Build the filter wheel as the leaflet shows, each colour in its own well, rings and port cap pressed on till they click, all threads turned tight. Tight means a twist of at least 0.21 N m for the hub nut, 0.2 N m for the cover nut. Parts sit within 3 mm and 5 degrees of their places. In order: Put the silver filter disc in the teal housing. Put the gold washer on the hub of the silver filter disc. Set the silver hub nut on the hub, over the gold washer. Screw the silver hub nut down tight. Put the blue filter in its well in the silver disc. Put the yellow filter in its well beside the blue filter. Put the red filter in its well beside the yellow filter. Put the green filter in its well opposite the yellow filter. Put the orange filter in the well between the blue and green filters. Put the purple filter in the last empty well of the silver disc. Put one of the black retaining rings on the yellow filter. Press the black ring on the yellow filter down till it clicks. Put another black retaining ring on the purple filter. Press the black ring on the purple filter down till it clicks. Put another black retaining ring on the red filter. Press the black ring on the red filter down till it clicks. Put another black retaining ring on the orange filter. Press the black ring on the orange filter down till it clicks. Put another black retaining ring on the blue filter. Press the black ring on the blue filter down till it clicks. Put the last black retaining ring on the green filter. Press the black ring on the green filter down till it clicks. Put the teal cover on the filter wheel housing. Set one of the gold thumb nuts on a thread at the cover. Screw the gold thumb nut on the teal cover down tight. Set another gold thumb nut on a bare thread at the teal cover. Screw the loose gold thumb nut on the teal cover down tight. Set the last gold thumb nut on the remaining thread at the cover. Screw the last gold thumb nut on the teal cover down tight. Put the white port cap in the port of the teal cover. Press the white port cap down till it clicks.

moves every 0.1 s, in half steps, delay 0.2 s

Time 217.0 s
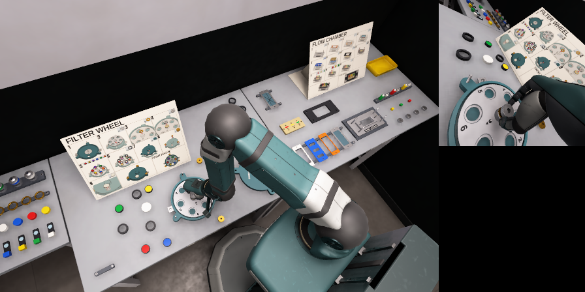C561 R494761337500600500416500554025t515519624i515574626m506544565e512621330

R504500499m500500505
R515502495500500500500
R526502490500502500500
R528502501500506500500
R527500511500508500500
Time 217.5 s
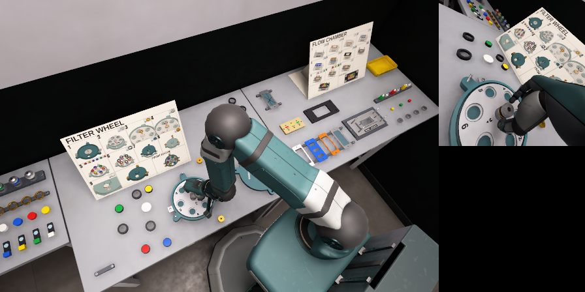C561 R496761336500600500416500555025t515519624i515575626m506543574e513621330

R538500499
R542500481i500496499
R522500467500496500500i501495499
R498500460500490500500
R480502463500486500500i502497500
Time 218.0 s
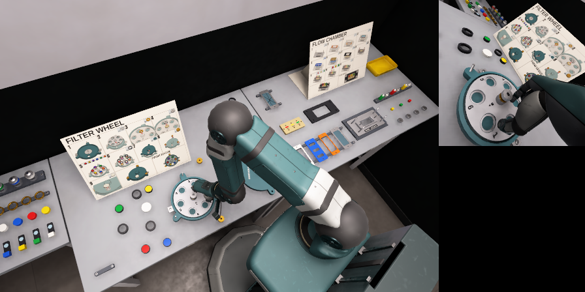C561 R505761334500600500418500557026t515519624i514575625m506543574e513623332

R466502472500486500500
R458500496i500502501
R459500517i500503501
R480500528500504500500
R507500536500510500500i499503500
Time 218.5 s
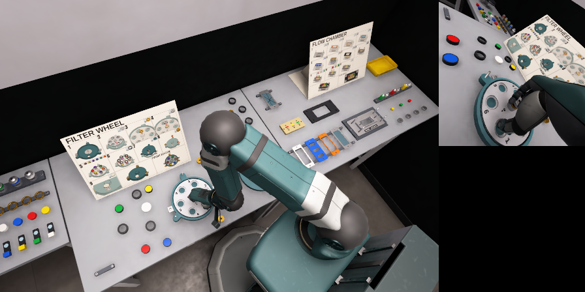C561 R497762330500600500414500550024t515519624i516572625m506543574e510622327

R520500537500512500500
R531500531500512500500
R541500508500508500500i499495499
R543500482i500495499
R524500466500496500500
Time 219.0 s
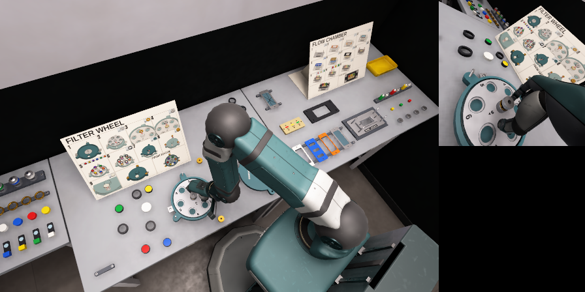C561 R500762337500600500418500557027t515519624i515577625m506543574e514622333

R499500462500490500500i501496500
R480500463500486500500
R466502470500486500500
R457502494i500503501
R459500517i500502501
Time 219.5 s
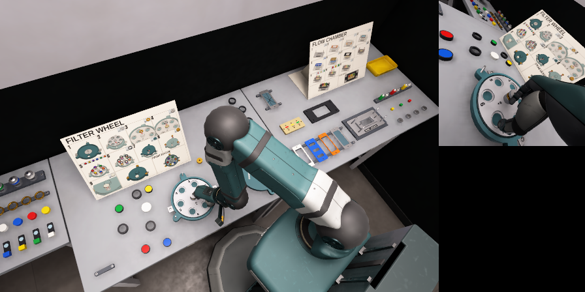C561 R501761328500600500414500551024t515519624i515572625m506543574e510623328

R481500530500504500500i500502500
R506500534500510500500i500502500
R521500535500512500500i499501500
R532500531500512500500
R543500508500508500500i499495499
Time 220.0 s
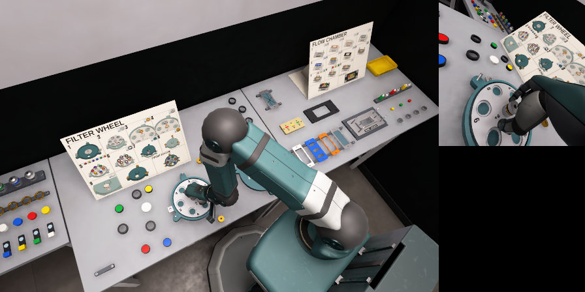C561 R497762335500600500416500555027t515519624i516579626m506543574e512622330

R545500484i500494499
R523500468500496500500
R498500460500490500500i501494500
R481500460500486500500
R468502469500486500500
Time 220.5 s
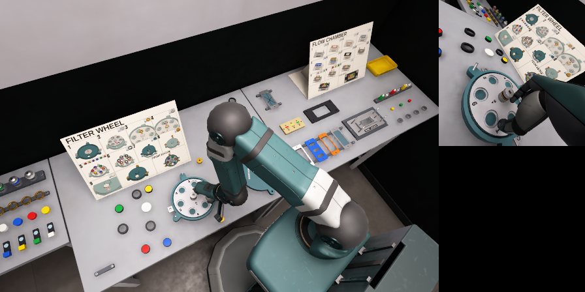C561 R504761332500600500417500555024t515519624i514572625m506543574e512623331

R457502494i501502500
R460500519i500503500
R483500530500504500500
R506500534500510500500i499503500
R521500535500512500500i499502500
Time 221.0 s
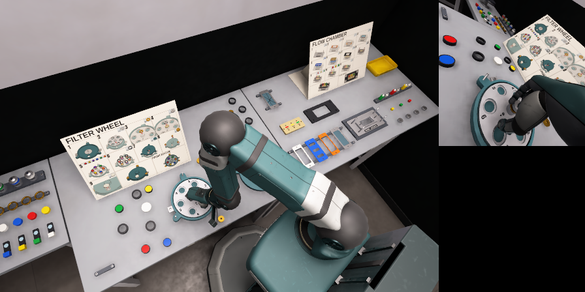C561 R496762332500600500414500551025t515519624i516574625m506543574e510622328

R532500531500512500500
R542500510500510500500i499495500
R545500484499504498500i500494500
R524500466499496498500i500495500
R498500460500490500500
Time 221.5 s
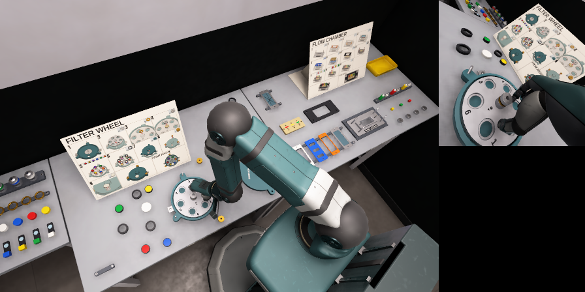C561 R504762336500600500419500558026t515519624i514576625m506543574e514623333

R480502463500486500500i501498500
R466502472500486500500i501501500
R457502494i501503500
R459500517500498500500i500503500
R481498530500504500500
